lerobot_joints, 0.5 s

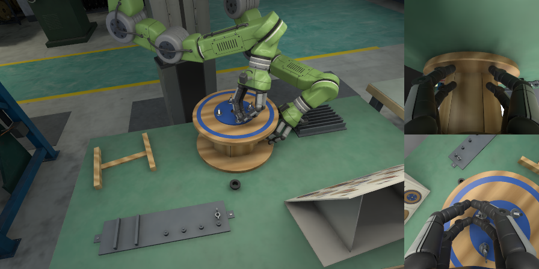R joints -45 -19 76 50 93 149 -53, 418 -6 199, 19 -38 -90, -88 -47 1, 0, tips 19 -8 146, 18 5 146, -18 8 146, -18 -6 145. L joints 12 -6 29 63 162 142 -84, 386 116 45, -27 -64 -72, 92 -38 0, 60, tips 19 38 147, 18 -37 147, -18 -38 147, -18 38 147. Torso joints 805. Base. Camera 887 -326 660, -68 25 -68, 42 90 -9
{"right_j1.pos": -44.6, "right_j2.pos": -19.1, "right_j3.pos": 75.8, "right_j4.pos": 50.5, "right_j5.pos": 92.9, "right_j6.pos": 148.9, "right_j7.pos": -53.3, "right_grip.pos": 0, "right_thumb_x.pos": 18.5, "right_thumb_y.pos": -7.6, "right_thumb_z.pos": 145.6, "right_index_x.pos": 18.4, "right_index_y.pos": 5.3, "right_index_z.pos": 146.1, "right_middle_x.pos": -18.4, "right_middle_y.pos": 7.8, "right_middle_z.pos": 145.5, "right_ring_x.pos": -18.4, "right_ring_y.pos": -5.7, "right_ring_z.pos": 145.0, "left_j1.pos": 11.8, "left_j2.pos": -6.1, "left_j3.pos": 28.7, "left_j4.pos": 63.5, "left_j5.pos": 161.7, "left_j6.pos": 142.4, "left_j7.pos": -84.5, "left_grip.pos": 47, "left_thumb_x.pos": 18.5, "left_thumb_y.pos": 38.4, "left_thumb_z.pos": 147.0, "left_index_x.pos": 18.4, "left_index_y.pos": -37.5, "left_index_z.pos": 146.7, "left_middle_x.pos": -18.4, "left_middle_y.pos": -37.7, "left_middle_z.pos": 146.5, "left_ring_x.pos": -18.4, "left_ring_y.pos": 37.6, "left_ring_z.pos": 146.5, "t1.pos": 805.4, "forward.pos": 0.0, "left.pos": 0.0, "turn_left.pos": 0.0}

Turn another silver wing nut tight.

{"right_j1.pos": -42.6, "right_j2.pos": -30.9, "right_j3.pos": 80.1, "right_j4.pos": 59.1, "right_j5.pos": 92.9, "right_j6.pos": 148.3, "right_j7.pos": -55.3, "right_grip.pos": 0, "right_thumb_x.pos": 18.5, "right_thumb_y.pos": -5.0, "right_thumb_z.pos": 144.5, "right_index_x.pos": 18.4, "right_index_y.pos": 1.6, "right_index_z.pos": 144.4, "right_middle_x.pos": -18.4, "right_middle_y.pos": 3.5, "right_middle_z.pos": 143.9, "right_ring_x.pos": -18.4, "right_ring_y.pos": -4.1, "right_ring_z.pos": 143.8, "left_j1.pos": 11.8, "left_j2.pos": -5.7, "left_j3.pos": 28.0, "left_j4.pos": 62.9, "left_j5.pos": 162.0, "left_j6.pos": 141.5, "left_j7.pos": -84.4, "left_grip.pos": 48, "left_thumb_x.pos": 19.5, "left_thumb_y.pos": 38.9, "left_thumb_z.pos": 147.3, "left_index_x.pos": 18.4, "left_index_y.pos": -36.4, "left_index_z.pos": 147.5, "left_middle_x.pos": -18.4, "left_middle_y.pos": -37.7, "left_middle_z.pos": 146.6, "left_ring_x.pos": -18.4, "left_ring_y.pos": 37.6, "left_ring_z.pos": 146.6, "t1.pos": 804.8, "forward.pos": 0.0, "left.pos": 0.0, "turn_left.pos": 0.0}
